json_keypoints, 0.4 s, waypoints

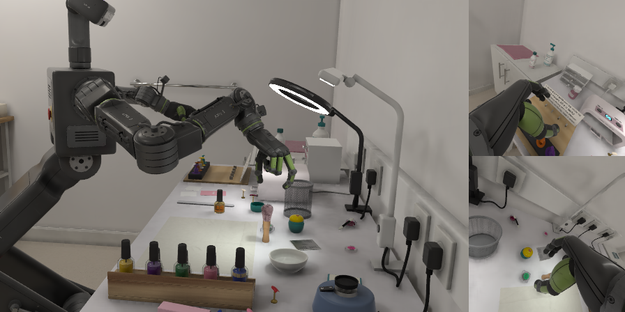R 439 -468 137, 0 -1 -100, 59 -81 0, 60, tips 15 9 124, 24 84 125, 6 84 125, -10 41 66, -21 39 60. L 454 155 191, 41 -70 -58, -86 -51 0, 61, tips 15 -9 124, 24 -84 126, 7 -84 126, -10 -40 66, -21 -40 59. Base. Camera -149 -1512 455, 40 89 -21, 91 -41 3
{"right": {"points": [438.9, -467.2, 257.2, 415.2, -435.3, 137.1, 462.1, -500.2, 137.4], "thumb": [15.2, 9.0, 124.2], "index": [24.1, 83.9, 125.5], "middle": [6.5, 84.3, 125.4], "ring": [-9.8, 40.6, 66.2], "little": [-20.9, 38.7, 60.0]}, "left": {"points": [404.7, 239.1, 260.8, 419.7, 134.4, 191.3, 489.3, 175.1, 191.7], "thumb": [14.7, -8.8, 124.2], "index": [24.0, -84.3, 125.8], "middle": [6.6, -84.3, 125.6], "ring": [-9.8, -40.3, 66.0], "little": [-21.1, -39.6, 59.4]}, "base": [0.0, 0.0, 0.000]}

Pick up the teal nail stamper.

{"right": {"points": [449.9, -472.1, 251.2, 425.9, -440.3, 131.1, 473.3, -505.0, 131.4], "thumb": [15.3, 8.8, 124.1], "index": [24.1, 83.6, 125.5], "middle": [6.4, 84.0, 125.4], "ring": [-9.9, 40.7, 66.2], "little": [-20.6, 38.6, 59.9]}, "left": {"points": [405.1, 239.4, 260.8, 419.7, 134.5, 191.4, 489.3, 175.0, 191.6], "thumb": [14.8, -8.8, 124.2], "index": [24.0, -84.5, 125.8], "middle": [6.6, -84.4, 125.6], "ring": [-9.8, -40.2, 65.8], "little": [-20.8, -39.6, 59.5]}, "base": [0.1, 0.1, 0.000]}
